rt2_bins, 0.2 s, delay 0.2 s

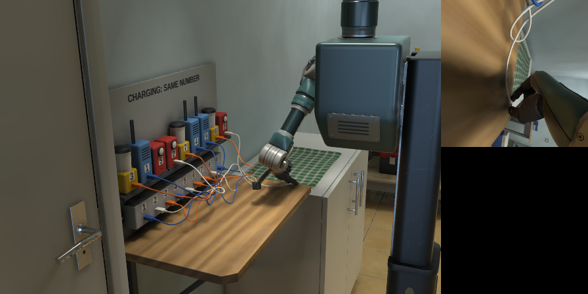R 339 -450 13, -47 -56 -68, 76 -65 1, 1, tips 10 34 124, 17 55 126, 6 45 62, -10 43 56, -22 42 51. Base. Camera -146 1043 625, 43 -85 -29, -90 -44 -3

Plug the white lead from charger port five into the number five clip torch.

0 127 129 137 128 128 128 255 127 127 129 128 129 128 128 128 128 128 128 128 128 128 128 128 128 128
